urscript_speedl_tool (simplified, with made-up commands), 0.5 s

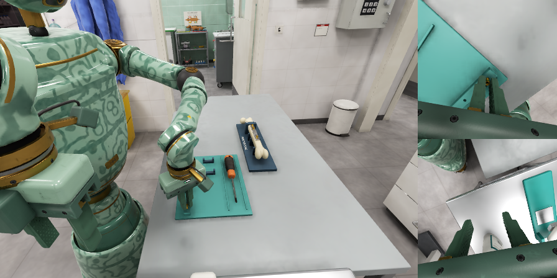R -187 244 153, 0 100 0, 100 0 -9, 51. L -78 462 384, -1 100 1, -84 0 -54, 8. Base. Camera 1345, -2 54 84, 100 3 0

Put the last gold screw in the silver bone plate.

right: speedl(in_tool([0.000, 0.000, 0.000, 0.00, 0.00, 0.00]), a=5)
right: rq_move(138)
left: speedl(in_tool([-0.005, -0.010, -0.090, 0.00, 0.00, -0.03]), a=5)
left: rq_move(241)
set_base([0.000, 0.000, 0.000])
